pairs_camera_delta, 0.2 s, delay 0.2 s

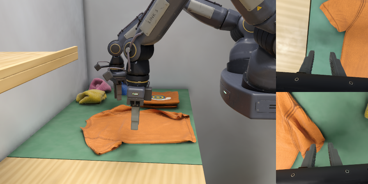R -92 21 1337, 2 97 25, -38 -23 89, 26. L -9 95 881, -5 97 25, 6 -25 97, 34. Base. Camera 1192, -2 -97 -25

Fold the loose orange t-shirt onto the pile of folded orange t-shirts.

R: position x=+13 y=-7 z=-2 rotation rx=+0.4 ry=+15.8 rz=+4.0 | L: position x=+0 y=+0 z=+0 | base forward=+0 left=+0 turn_left=+0.0
